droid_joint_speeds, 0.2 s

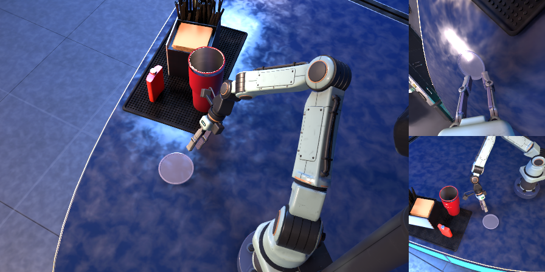R joints 124 54 45 109 7 35 -19, 96 -346 1129, 50 12 -86, -83 -22 -51, 22. Camera 245 156 2028, -17 -50 -85, -96 29 2

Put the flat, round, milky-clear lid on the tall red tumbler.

[-0.19, 0.29, -0.17, -0.04, 0.03, -0.27, -0.08, 0.76]
